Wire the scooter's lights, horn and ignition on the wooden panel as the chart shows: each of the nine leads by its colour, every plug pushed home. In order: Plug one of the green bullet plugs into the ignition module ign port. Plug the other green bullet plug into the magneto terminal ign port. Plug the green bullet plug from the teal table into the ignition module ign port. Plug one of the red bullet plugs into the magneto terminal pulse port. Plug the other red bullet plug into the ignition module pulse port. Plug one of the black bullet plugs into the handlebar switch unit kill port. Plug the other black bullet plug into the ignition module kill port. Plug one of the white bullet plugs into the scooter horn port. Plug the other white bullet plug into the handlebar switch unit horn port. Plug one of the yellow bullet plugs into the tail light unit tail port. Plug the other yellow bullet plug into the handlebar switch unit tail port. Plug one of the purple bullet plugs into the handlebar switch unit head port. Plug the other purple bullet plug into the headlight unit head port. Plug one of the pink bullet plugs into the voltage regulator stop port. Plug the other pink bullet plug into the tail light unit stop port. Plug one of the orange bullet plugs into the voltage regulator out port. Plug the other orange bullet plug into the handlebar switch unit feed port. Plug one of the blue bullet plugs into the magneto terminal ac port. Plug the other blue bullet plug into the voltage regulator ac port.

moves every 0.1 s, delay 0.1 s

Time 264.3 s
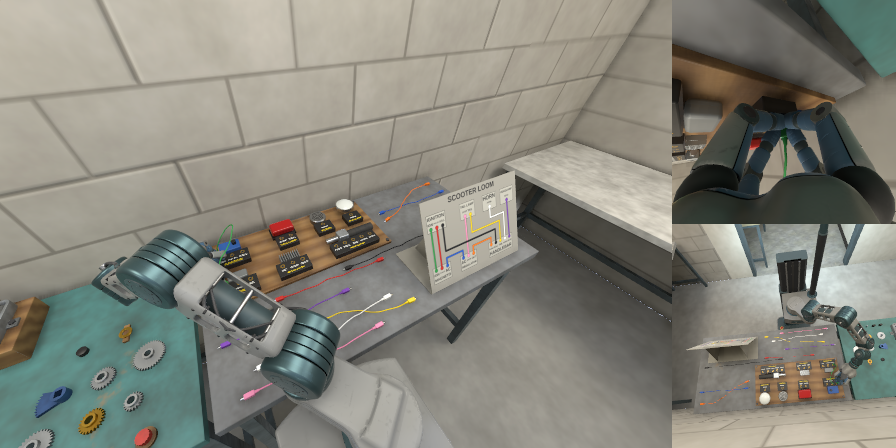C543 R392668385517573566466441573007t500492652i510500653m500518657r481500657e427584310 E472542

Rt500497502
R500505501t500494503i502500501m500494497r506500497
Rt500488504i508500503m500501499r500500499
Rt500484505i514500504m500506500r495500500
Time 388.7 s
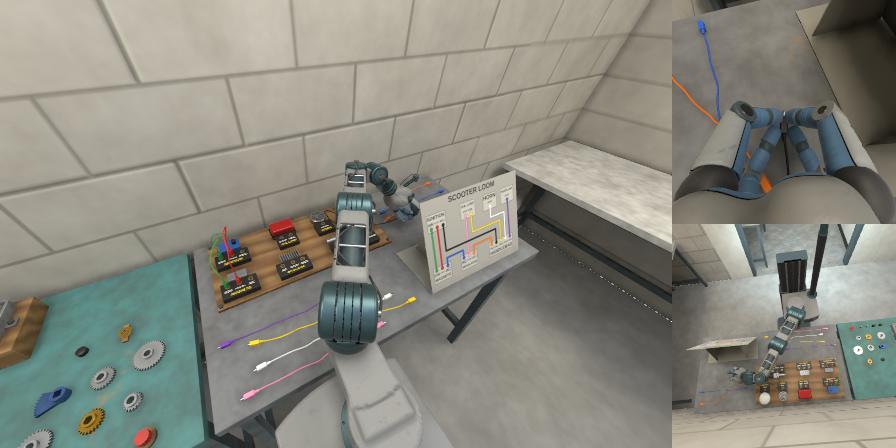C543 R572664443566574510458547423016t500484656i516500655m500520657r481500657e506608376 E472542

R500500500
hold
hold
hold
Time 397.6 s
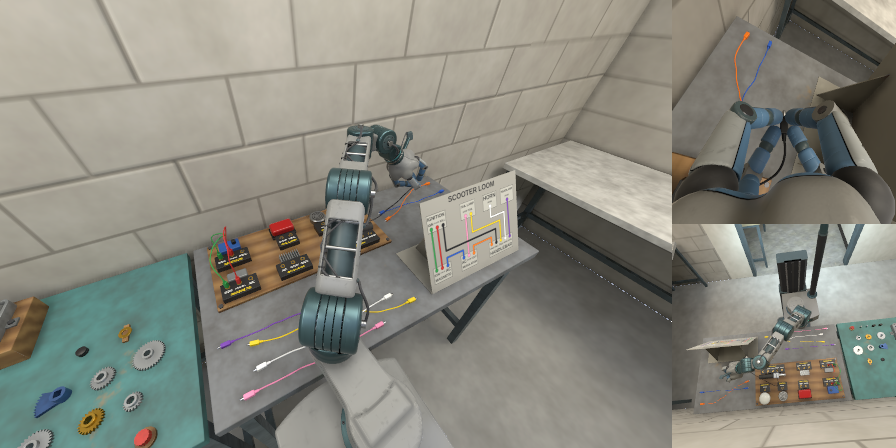C543 R565625443560573534529520406016t500484656i516500655m500520657r481500657e501580358 E472542

R478476504492477494500
R476478505493477494500
R474479505494477493500
R472480505495477493500
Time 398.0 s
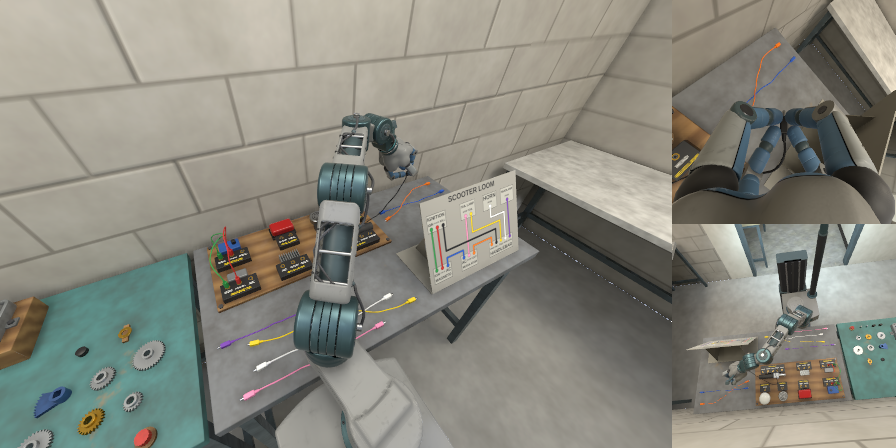C543 R554615445553571545560506420016t500484656i516500655m500520657r481500657e497573350 E472542

R470482506495477492500
R469483506495478492500
R467483506495477491500
R465484506496477491500e490494486
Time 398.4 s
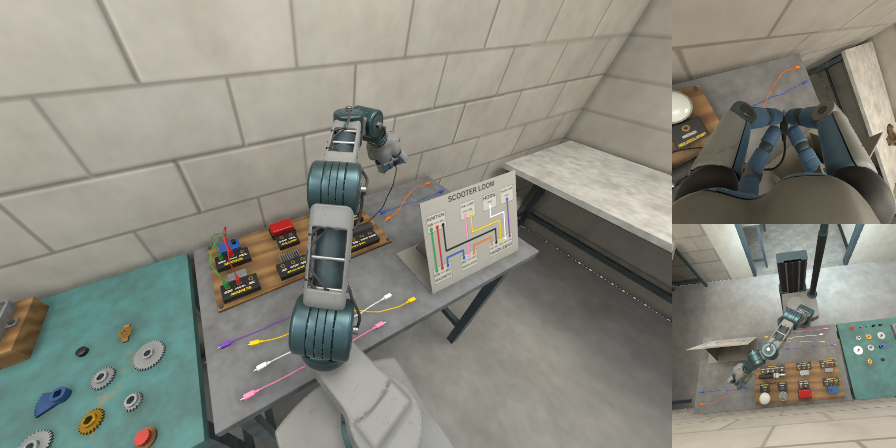C543 R541607448545569557583491445016t500484656i516500655m500520657r481500657e493568343 E472542

R464485506497477491500
R463487505497477490500
R463488504497478490500
R462489503498478490500
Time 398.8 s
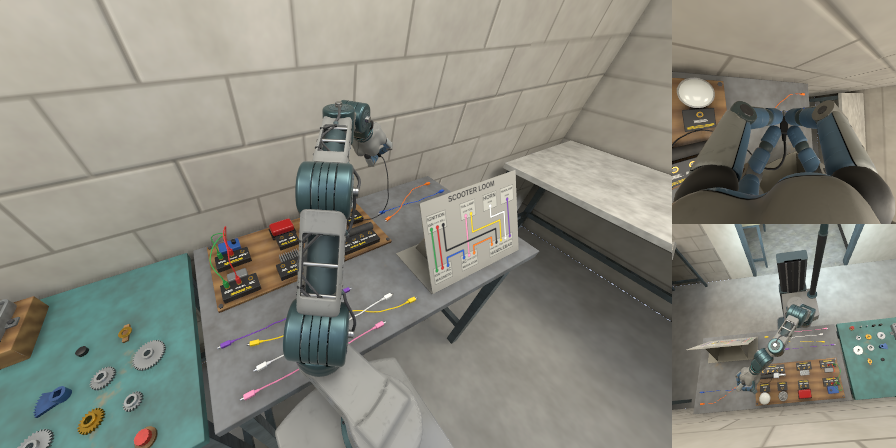C543 R525601450534566567594476475016t500484656i516500655m500520657r481500657e489566338 E472542

R460489502499477489500
R460489501499477489500
R459491500499478489500
R459493500499478488500
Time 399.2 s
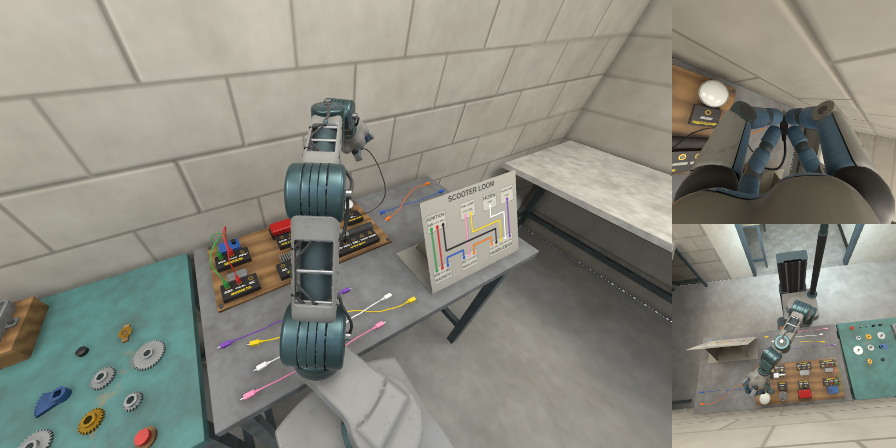C543 R508597451521563575592460507016t500484656i516500655m500520657r481500657e486563332 E472542

R458493498500478488500
R459493496501478488500
R459494494501478488500
R459495492501478488500
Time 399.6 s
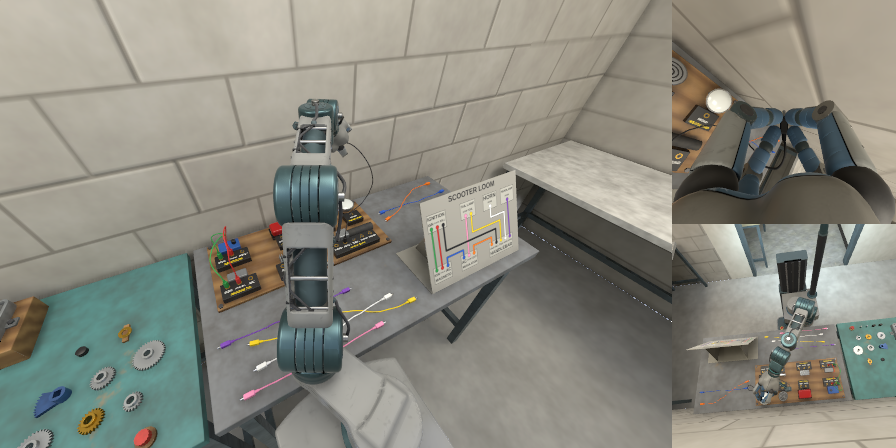C543 R490594450508560580576445534016t500484656i516500655m500520657r481500657e483561326 E472542

R459496490502479487500
R460497488502479487500
R460498487503479487500
R462499485503479487500
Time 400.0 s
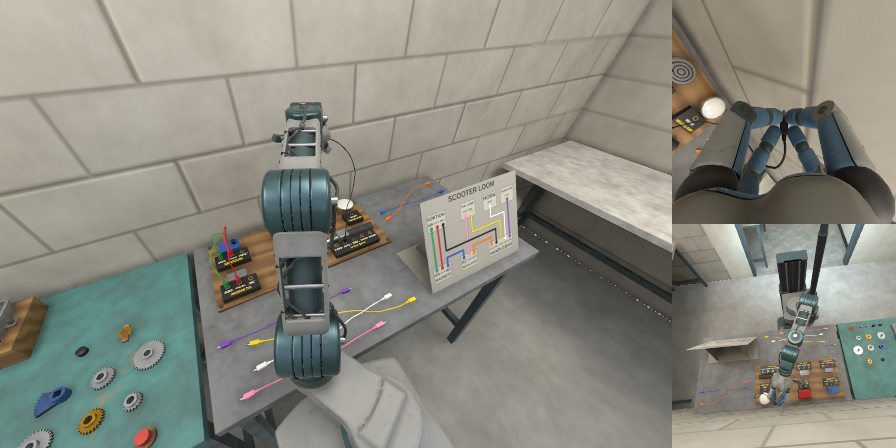C543 R472593446494557582550431552016t500484656i516500655m500520657r481500657e480559320 E472542

R463500483503479487500
R464501481503479487500e494498485
R464503480504479487500e494498485
R465504478504479487500e496497485
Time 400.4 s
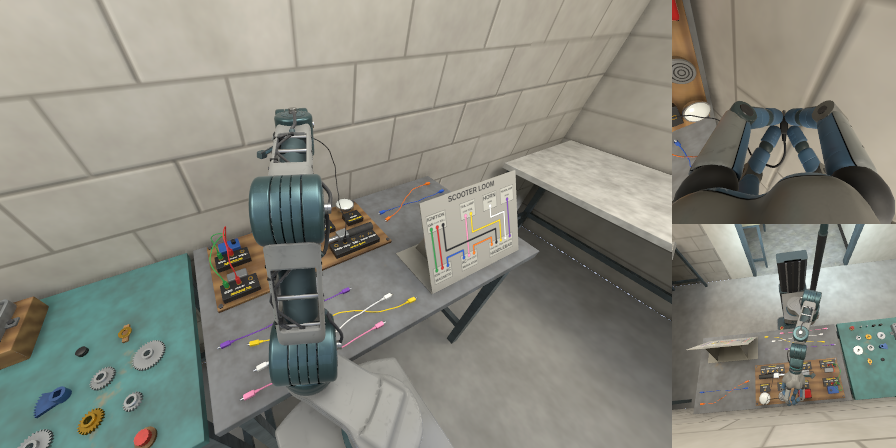C543 R456593438480555581518421559016t500484656i516500655m500520657r481500657e478558314 E472542

R467505477505479488500e497497485
R469507476505479488500
R470508474505479487500
R471510473505479487500
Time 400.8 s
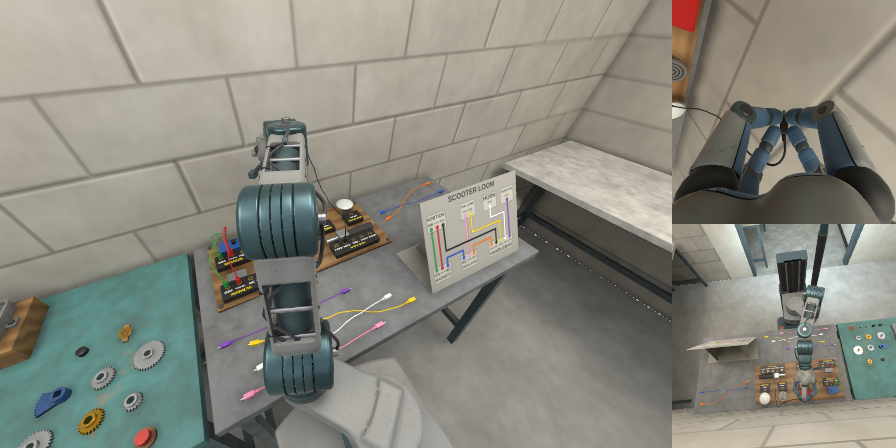C543 R442596427466555577485416553016t500484656i516500655m500520657r481500657e476557307 E472542

R474513473506479488500
R475515473506479488500
R476517473507479488500
R477519473507479488500
